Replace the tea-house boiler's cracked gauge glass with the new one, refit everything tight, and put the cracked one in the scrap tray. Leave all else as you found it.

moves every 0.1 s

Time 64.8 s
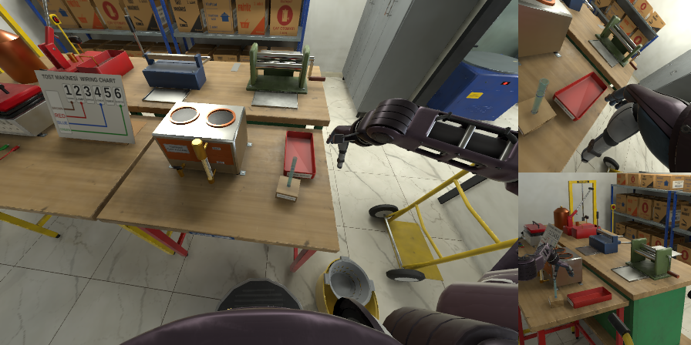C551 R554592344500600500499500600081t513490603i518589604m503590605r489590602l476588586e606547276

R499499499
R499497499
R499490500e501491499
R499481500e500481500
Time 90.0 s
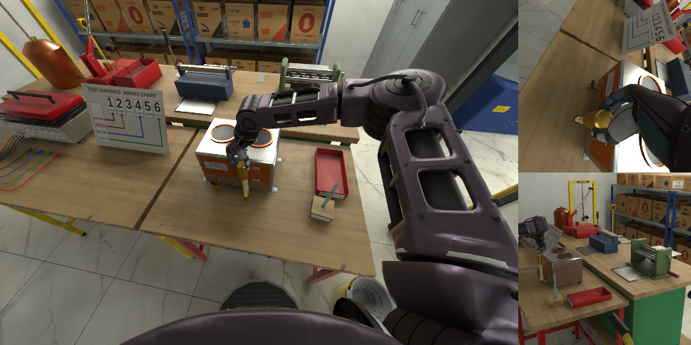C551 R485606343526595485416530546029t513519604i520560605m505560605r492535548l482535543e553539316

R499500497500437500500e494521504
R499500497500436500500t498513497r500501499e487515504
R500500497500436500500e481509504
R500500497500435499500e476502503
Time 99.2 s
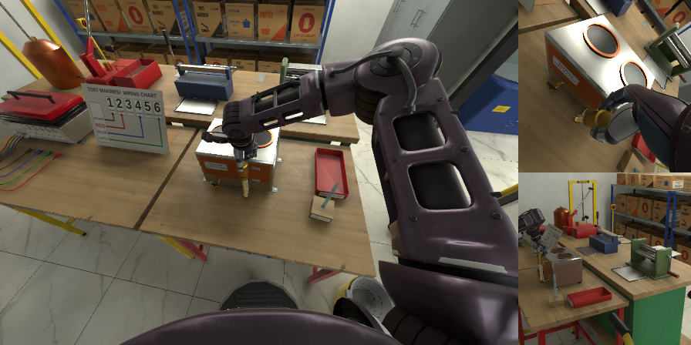C551 R485606343501595469500531595029t514519605i520560605m505560605r492533549l482533545e545530315

R497499498500436500500t499514496i499492498l500501499
R497499497500436500500r500501499
R498499497500436500500r500501499l500501499
R498499496500436500500e507519502
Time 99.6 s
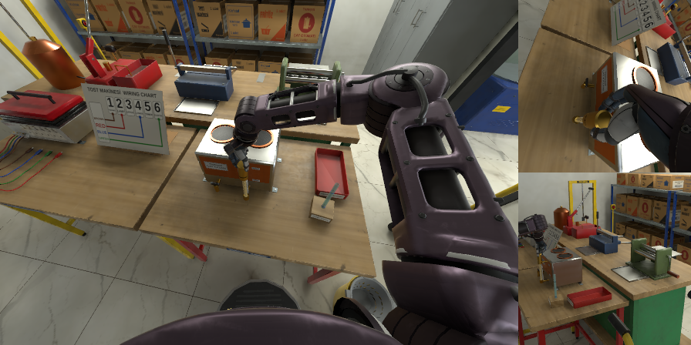C551 R485605343524595481426530560028t514519604i520559605m505560605r492534548l482534543e552537315

R499499496500437500500e501521503
R499499496500436500500e494521504
R500499496500436499500e487515504
R501499496500435499500e481510504
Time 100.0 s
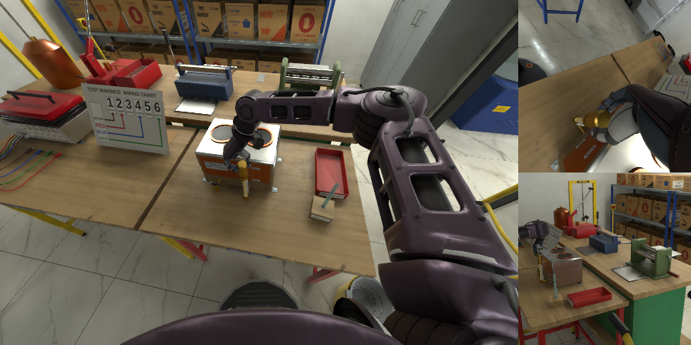C551 R485605343529595507407530480028t514519604i520559605m505560606r492535548l482535543e551545317

R501499496500436499500e478498502
R501499497501437499500e471483501
R502499498501436499500e468477499
R502499498501436499500e468477497
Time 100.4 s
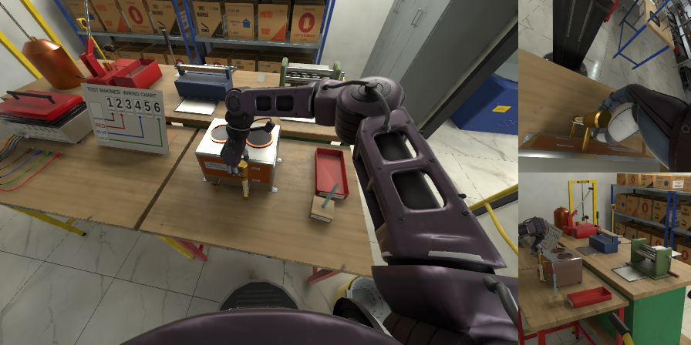C551 R485605342516595526448530420028t513519604i520559605m505560605r492535548l482535543e540540317

R502499499500439500500t499511498i500494499m500493498r500501500e472481496
R501499499500462500500t500504499i500498499m500498499
R500499499501490500500t500499500i500501500m500501500r500499500
R498499499501522499500t500497500i499503500m500504500r500499500
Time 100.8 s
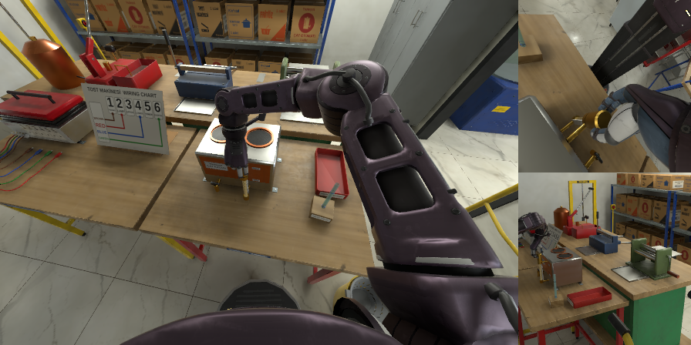C551 R485605342496595530507530405030t513517604i520560605m505561605r492535548l482535543e534536316

R497499499501546499500t500496500i499505500m500505500e509494499
R497499500500559500500i500504500
R497499500500562500500i500503500m500503500r500500501l500500501e523499500
R497499501500562500500m500501500r500500503l500500502e526506501
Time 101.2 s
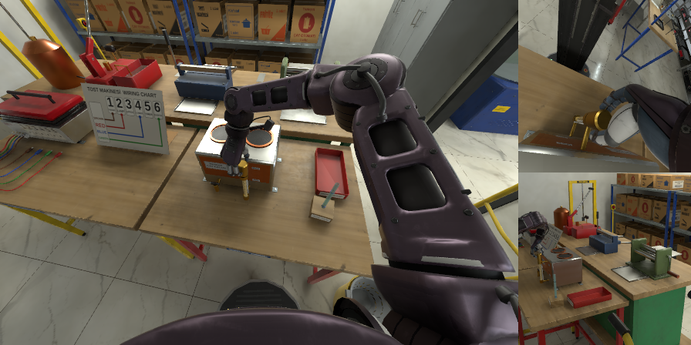C551 R485605343519595525443531424039t513514604i520565605m505566605r492534548l482535543e539534316

R498499501500562501500i500501500l500499502
R499499501499562503500r500499505l500499505e524493496
R499498501499562506500t499499500l500499503
R499499501500560508500r500500504
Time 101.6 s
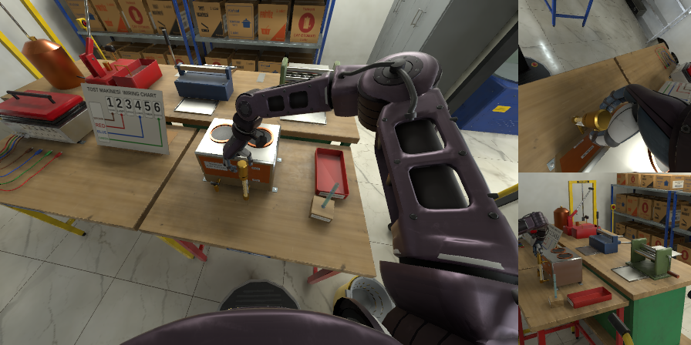C551 R485605343528596503404528494040t513513604i520565605m505566605r492533553l482533547e548532315

R500499501501559508500r500500502l500500501e494456486
R500499500502549507500r500500502l501499503
R499499499502538505500
R499499499502530503500l500500501e463466483
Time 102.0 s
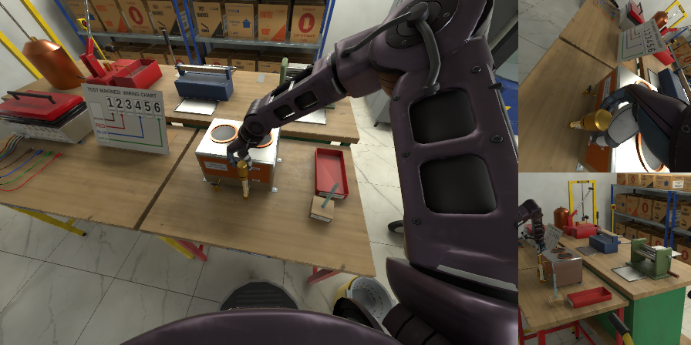C551 R485605343516598490420519557040t512513604i520565605m505566605r492533555l482532550e541515309

R500499499502528502500e472478487
R501499499502529502500e485489492
R501500498502532503500e501502501
R500499500504535503500e511512508
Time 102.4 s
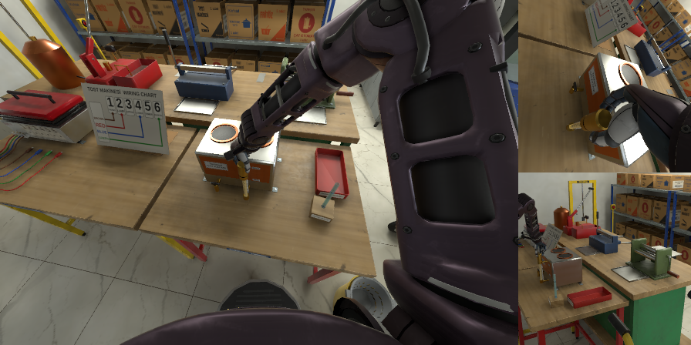C551 R485605343509599487444516581040t512513604i520565605m505566605r492533555l482533550e535510306

R499499500505538502500e514520513
R499500500506546501500e509532517
R499500499507555501500t500505500i500495500m500495500e497536517
R499500498507560499500t500504500i500496500
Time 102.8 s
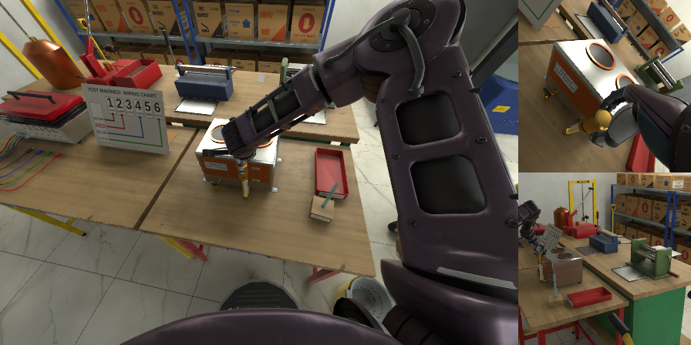C551 R485605343499600493509507599039t512513604i520565605m505565605r492533555l482533549e538521312

R499500497507559498500t501506499i500497500m500497499r500500499
R498500497505541497500t500499500i500495500m500495500r499500500
Rm500495500
Ri500495500
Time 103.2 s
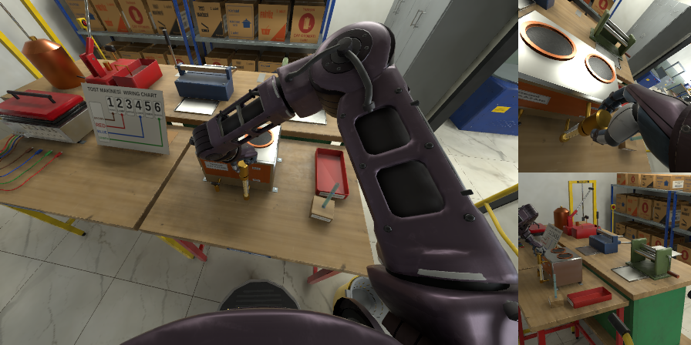C551 R485605343500600501561500579031t512516604i520559605m505560605r491533555l482533549e528525313

Rt500502500i500499500m500499500
R499500498500500500500t501509499i500497499m500498499r501501499l501500499
Rt501514498i499495499m500495498r501500497l501500498
Rt501514497i499493498m500494497
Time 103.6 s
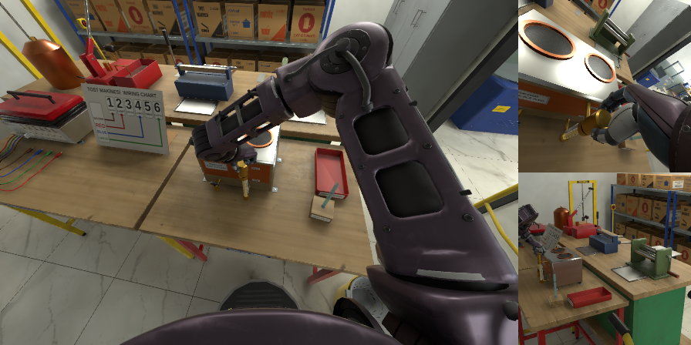C551 R485605343500600500561500579027t512519604i520559605m505558605r492534554l482533549e527525313

Rt501514497i499491498m500492497l501500498
R499499499500498500500i499490498m500491497r500500498l500500498
R499499499500482500500r500500498
R500499499500462500500t502514497i499491498m500492498r500500498l500500498e526489499
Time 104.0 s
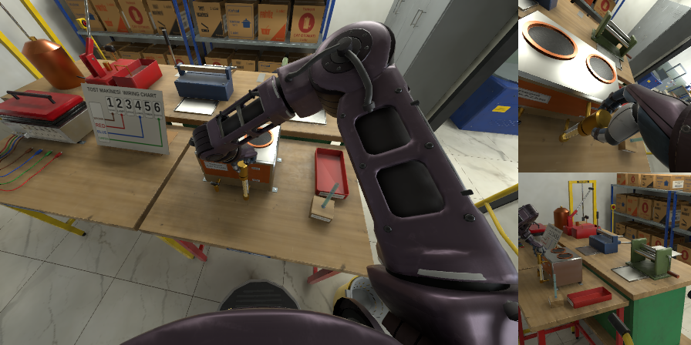C551 R485605343500600500554500584026t512519604i520558605m505558605r492533551l482533546e529525313

R500499499500449500500r500500498e543498502
R500499499500447500500e558516505
R500500499500447501500r500500498l500501498
R500499499500446501500
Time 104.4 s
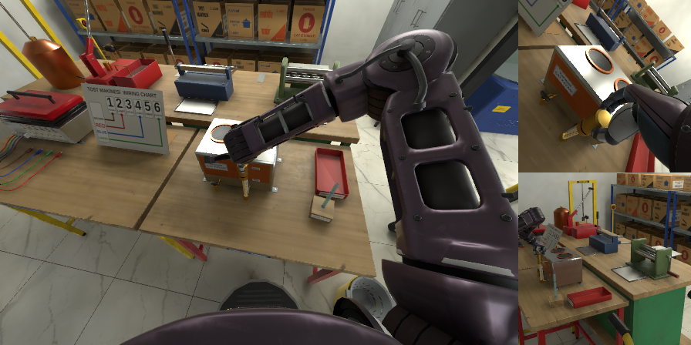C551 R485605343500600500495500600026t513519604i520558605m506557605r492533550l482533545e548528314

R499499499500446500500
R499500498500448500500t499514497r499501499l500501499e522491492
R500500498500458501500
R500500498500469501500
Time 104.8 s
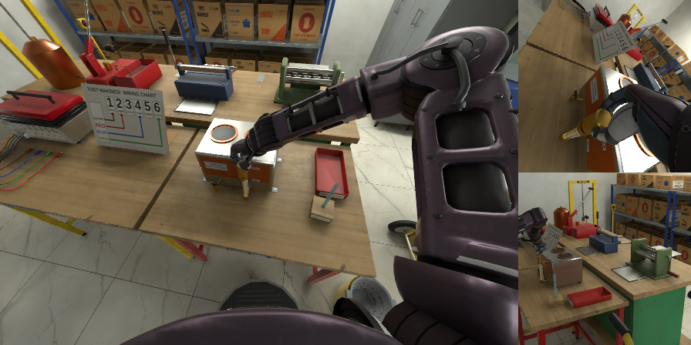C551 R485605343500600500425500567026t513519604i520558605m506557605r492534548l482535543e557525311

R500500499500476500500e492488497
R499499500500478500500r500501499e505508502
R499500501500477500500e524537506
R499500500500470500500e530561508
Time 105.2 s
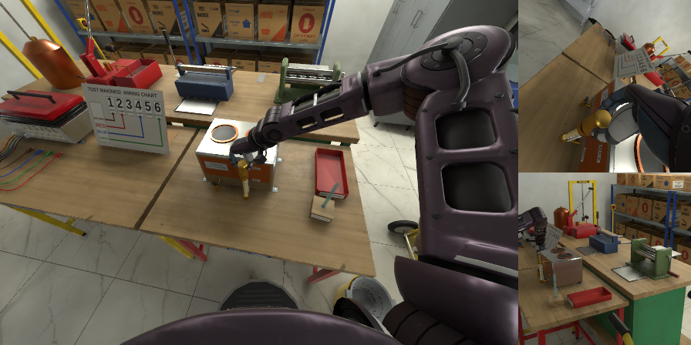C551 R485605343499600500408500538026t512519605i520557605m506557605r491535547l482535543e560529312

R501500500500464500500e522568506
R500498499500468501500
R500497499501483500500
R499496499
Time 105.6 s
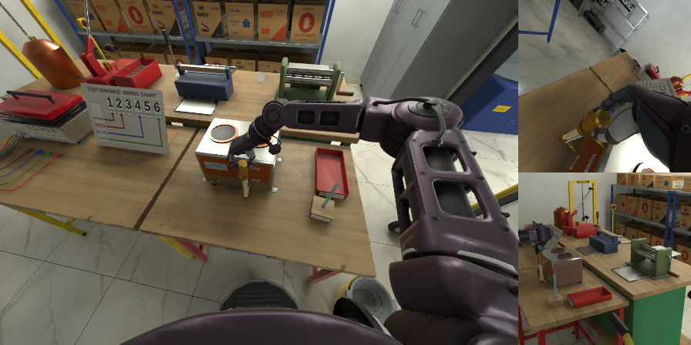C551 R485604343499600499400499502026t512519605i520557605m506557605r492535547l482535543e565547313

hold
R499497499500500500500t502515497r500501500
hold
hold
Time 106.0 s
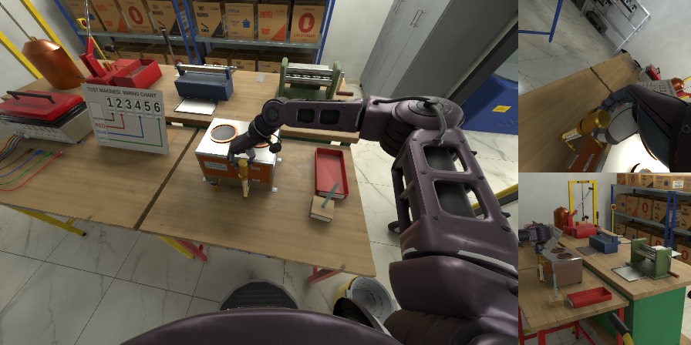C551 R485603343499600499400499500026t512519605i520557605m506557605r492536547l482535543e564547313

hold
hold
hold
R499496499
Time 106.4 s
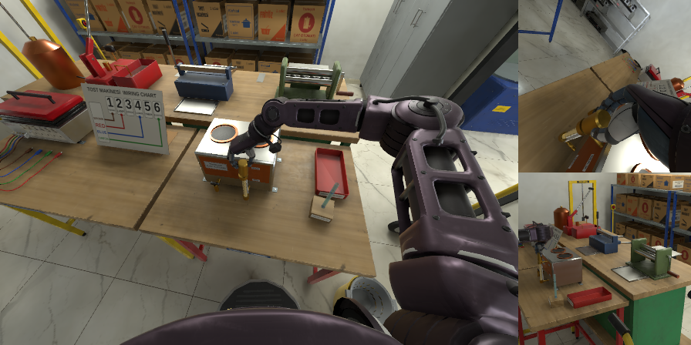C551 R485603343499600499400499500026t513518605i520557605m506557605r492536547l482535543e564547313

R498492498500500499500
R497484498501500498500
R496477499501501498500
R495474506500508499500
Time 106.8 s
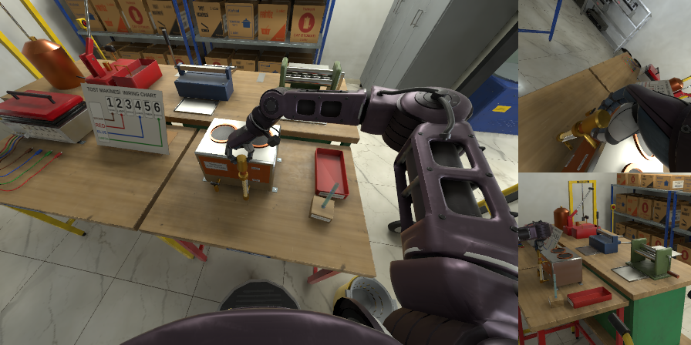C551 R484597343501600500400501501026t513518605i520557605m506557605r492536547l482535543e564543313

R494478514500516500500
R491488526500528500500
R488496536500538500500e478475502
R486501541500543500500e468474503
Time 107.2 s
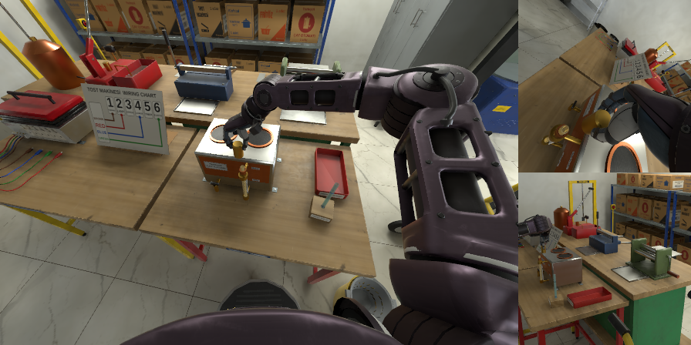C551 R481593355501600498409502542026t513518605i520557605m506557605r492536547l482535543e559536313

R486504541501543500500e462478503
R488509534501536500500e466493504
R491514525501527500500e475508506
R495519513501515500500e488518506
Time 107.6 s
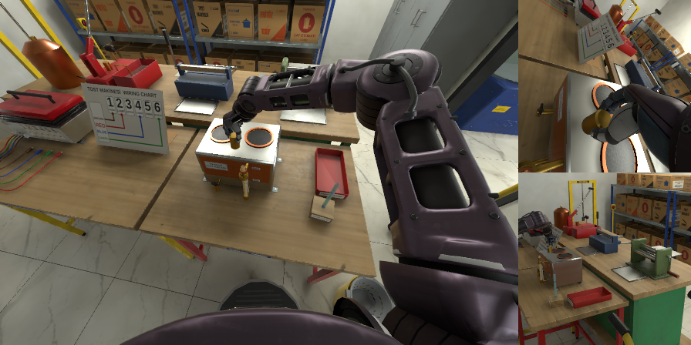C551 R477597368500600498437502578026t513518605i520557605m506557605r492536547l482535543e547533315

R498519505501507500500t501512497i499494498m499495498
R500514500t500504499i500498499m500498499
R500507499t500499500i500501500m500501500
R499502499t500497500i500503500m501503500
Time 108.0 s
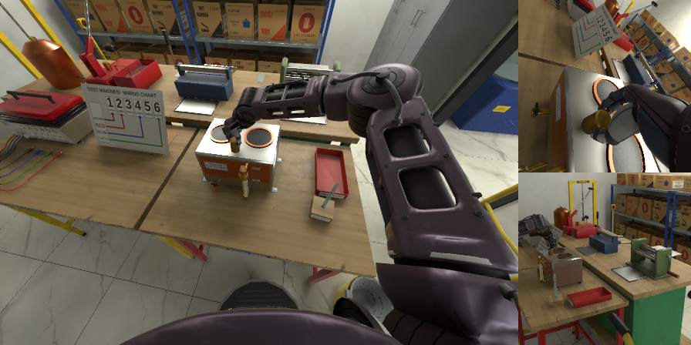C551 R477602369500600498440501580028t512517605i520558605m506558605r492536547l482535543e545537316

Rt500495500i500505500m500505500
R499500499t500490500i500511500m500511500r500500503l500500502
Rt500493500i500508500m500509500r500499503l500499503
Rt500497500m500506500r500498506l501498505
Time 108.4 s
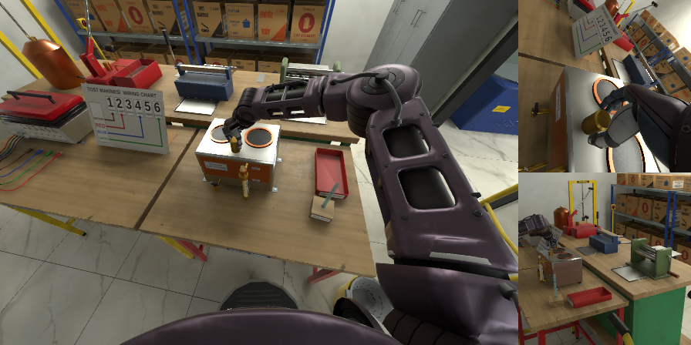C551 R477603369500600499439501580047t512509605i520568605m506568605r492535550l482534545e545537316

Rr500499504l500499503
Rr500500503l500500503
R499497499r500500502l500500501
R499492499l501499502
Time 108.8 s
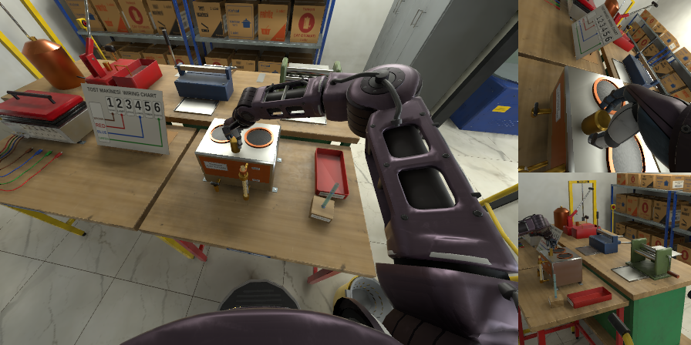C551 R477602369500600499439501580047t512509605i520568605m506569605r492534554l482533548e545537316

R500484497500501500500l500500501
R500478494500504500500r500500501l500500501
R503479487500510500500t500505500i499495500m500495500l500500501
R506487476500519499500e507483495
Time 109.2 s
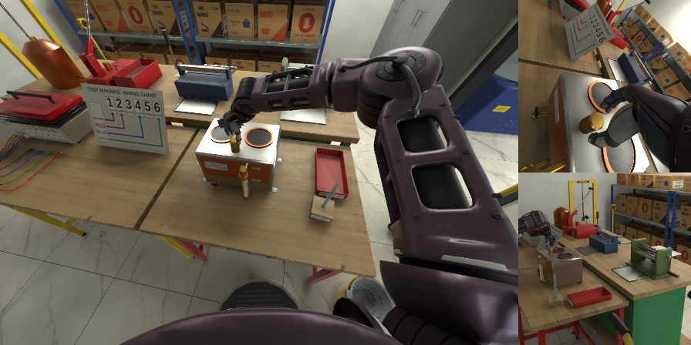C551 R478595365500600499447501585042t512511605i520566605m506567605r492534555l482533550e546532315

R509498466500528499500i500495500m500495500e506485495
R510505460501534500500t500501500i500499500m500499500
R511510459501536500500t500505499i500498500m499497499l500500499
R511513460501534500500t500503500m500498500l501500500e485493499
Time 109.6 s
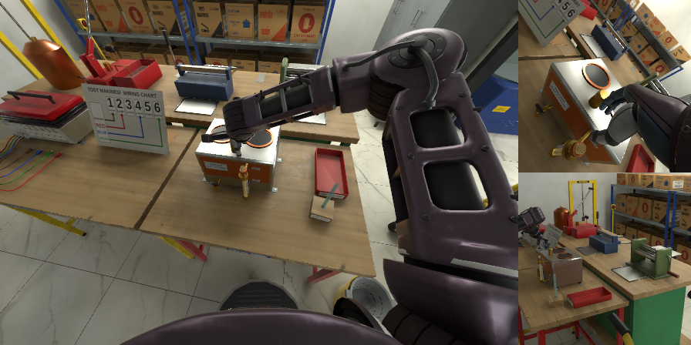C551 R482597350499600500491500600034t513516604i520563605m505563605r492534555l482533550e547527314

R509517469501527499500t500504500i500498500m500497500e481495500
R506522479500518499500t500499500i501500500m500501500e483503502
R502525489499509499500t500499500i500499500m499500500e488511504
R500525495t500499500i500500501m500501500
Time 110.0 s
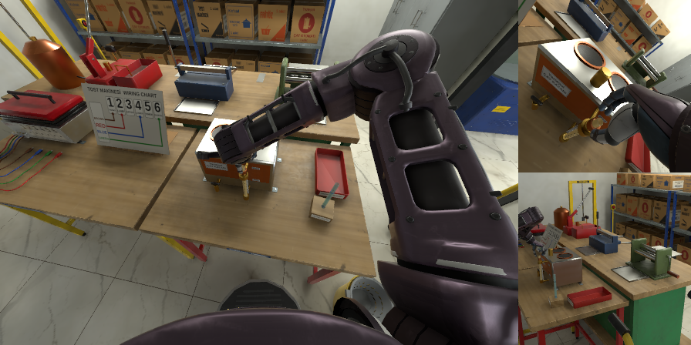C551 R485606343500600500513500599033t513516605i520562605m505562605r492534555l483533550e541527314

R500519499t500505500i500495500m500495500
R500512499i500494500
R499505499t500505500i500493499m500495500
Rt500505500i500494500m500495500
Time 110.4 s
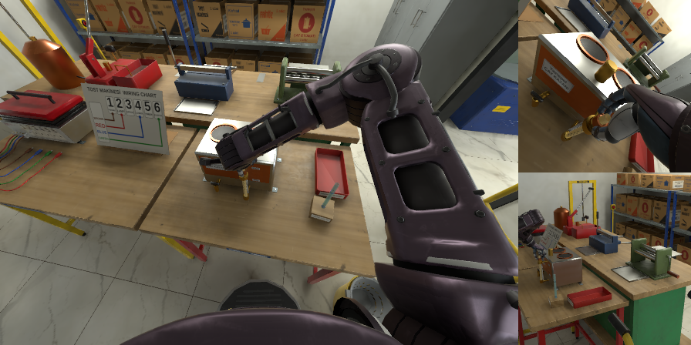C551 R485610343500600500513500599022t513521605i520555605m505557605r492534555l483533550e540531315

Rt500504500i500495500m500495500
Rt500504500i500495500m500495500
Rt500499500i500499500m500495500
Rt500505499i499498499m500499499
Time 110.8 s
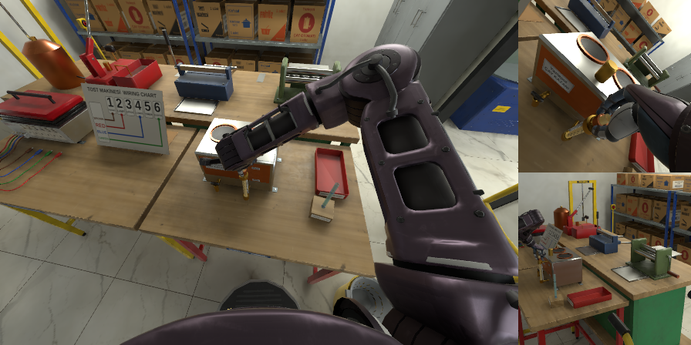C551 R485610343500600500513500599018t513522605i520552606m505553606r492534555l483533550e540531316

Rt501510497i499496498m500498498r500500498l500500498
Rt501511497
R499497499m500497499r500500497l500500498
R499492498m500496499l500500498
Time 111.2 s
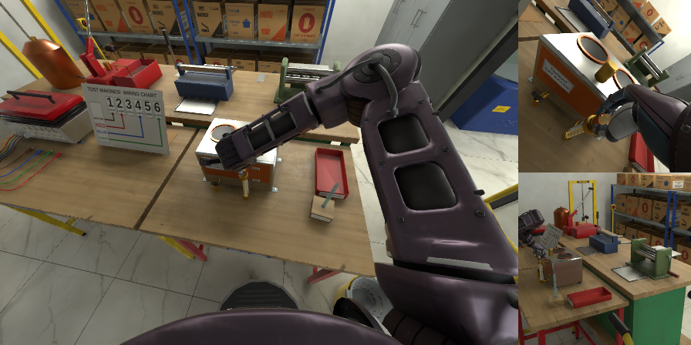C551 R485609343500600500513500599015t513525604i520552605m505554605r492534553l483533548e540531315

R499484498501501500500r500500498
R500478499t500507498r500500498l500500498
R504476504
R511479509r500500498l500501498e514485494
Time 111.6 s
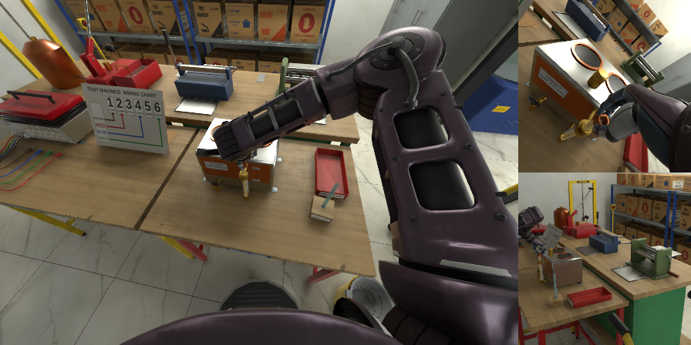C551 R486601344500600501514499599015t512525604i520551605m506554605r492534551l482533546e542527314

R520487518e520491495
R527496525e524499497
R531502529r500501498l500501499e526505498
R531505529e523508499
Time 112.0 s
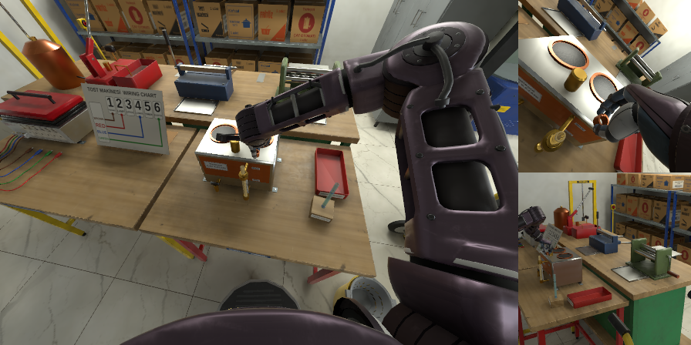C551 R495600353500600500514500599015t512525604i520551605m506554605r492534549l482534544e551525313

R525511523e517510500
R517516516
R508519508
R502518503t501506499i500497500r500501499l500500499
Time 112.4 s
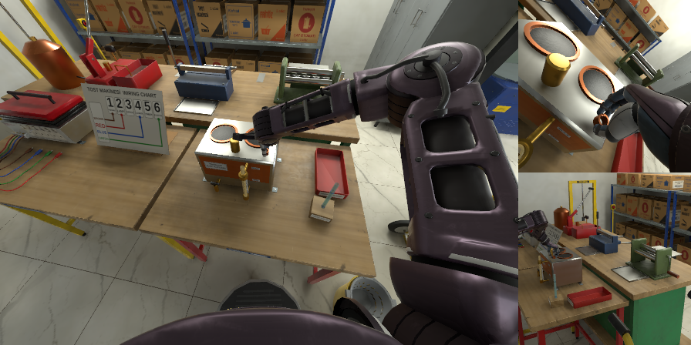C551 R503607360500600500514500599015t512525604i520551605m506554605r492535548l482535544e555530313

R499512500t500502500i500499500m500499500r500501500l500500499
R499506498t500499500i500501500m500501500r500499500l500500501
R499502498t500497500i500504500m500503500r500499500l500500501
Rt500495500i500506500m500505500
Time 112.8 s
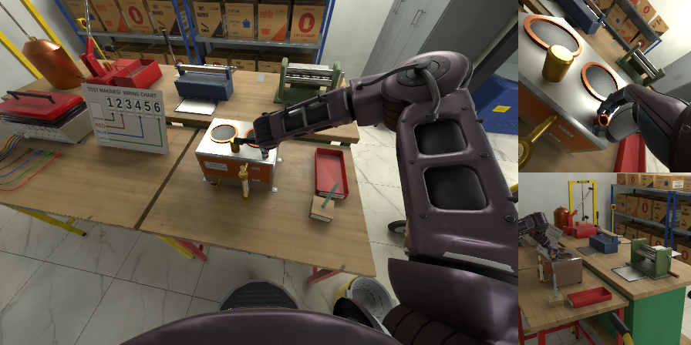C551 R504609360500600501514499599020t512523604i520554605m506556605r492534548l482535544e555532314

Rt500493500i500508500m500507500r500499502l500500501
Rt500495500r500499505l500500503
Ri500504500m500503500l501499504
hold
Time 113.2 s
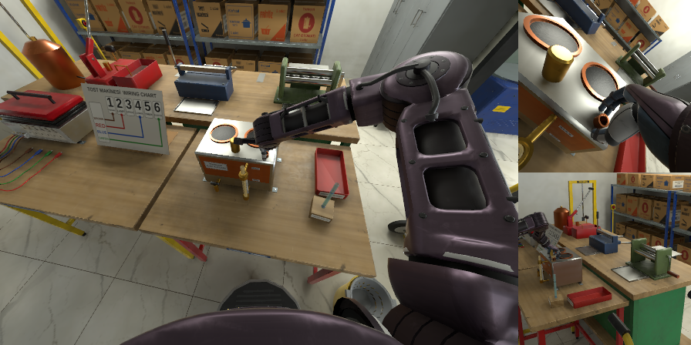C551 R504609360500600501514499599032t512517604i520561605m506562605r492533552l482534547e555532314

Rr500500503l500499503
R499496499l500499502
R499491499l500500501
R496486496t501503500i499499500m500498500l500500501
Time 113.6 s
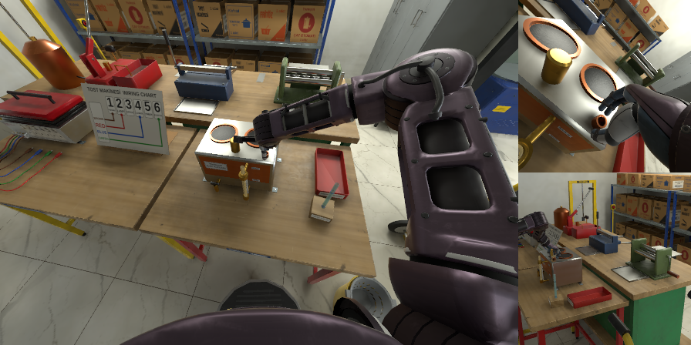C551 R503607360500600501514499599032t512517604i520561605m506562605r492533555l482533549e556532313

R491481492t501508499i499497500m500496499r499501499l500500499
R483480484t500502500i500499500m500499500r499500501l500500501e491484497
R474484476t500506499i500497499m500497499r500501500l500500499e483485499
R467489470t500500501i500499500m500499500r500500501l500500501e477489501
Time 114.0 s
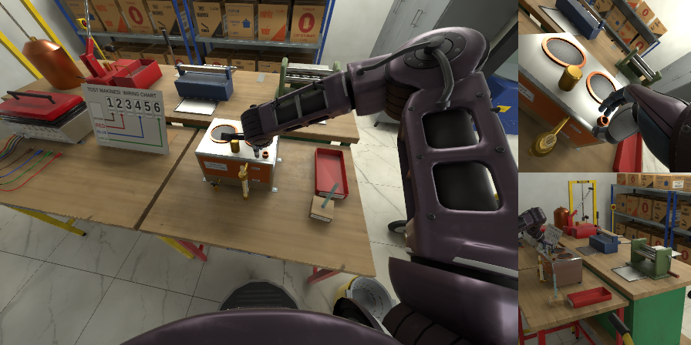C551 R496601353500600501514499599024t513523604i520558605m506559605r492534555l482533549e552526313

R466494468t500505499i500497500m500497499r500500499l500500499e474492501
R470500472499500500500t500497501i500500501m500500501r500500501l501500501
R478508479
R486515487r500500501
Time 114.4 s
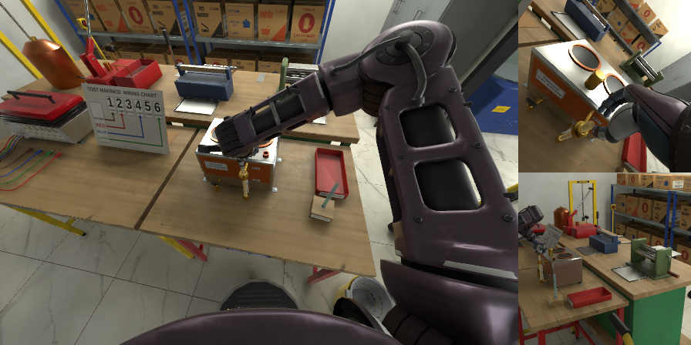C551 R486602344500600500514500599024t513521605i520558606m506558606r492534556l482533550e543525314

R494519494t500498500
R498517498t500506500i500494500m500494500
R500511500
R500505499i500494500m500494500
